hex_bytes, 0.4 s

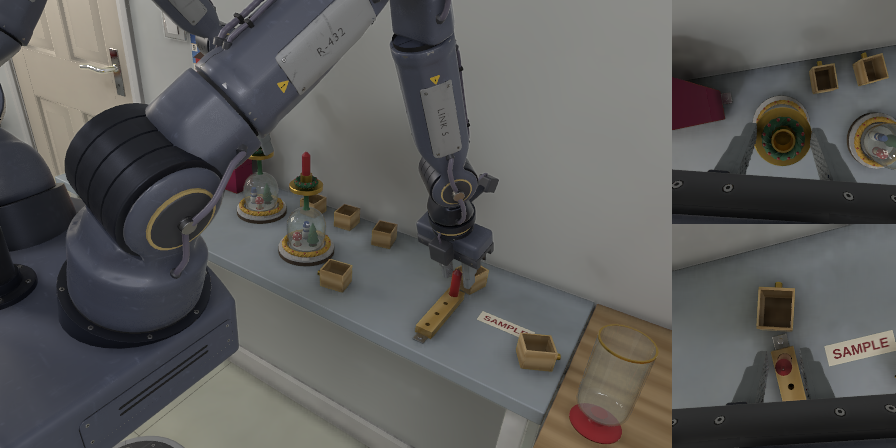R 219 502 715, 25 93 25, 71 0 -70, 32. L -151 394 1020, 25 95 21, 64 0 -77, 55. Base. Camera 556, 1 50 87, 100 -3 0

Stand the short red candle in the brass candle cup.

7FF7FB804800800800E68800800800800800800801800800800
